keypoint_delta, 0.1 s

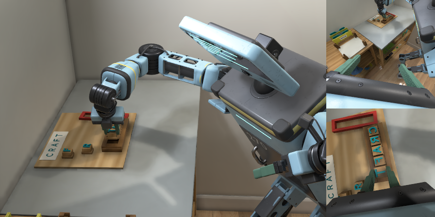R -221 912 1549, 3 91 42, 100 0 -7, 32. L 239 662 923, -52 62 58, 84 24 49, 110. Base. Camera 993, -2 47 88, 100 4 0

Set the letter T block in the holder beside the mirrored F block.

R500512500508500499492500501 L500500500 B500500500
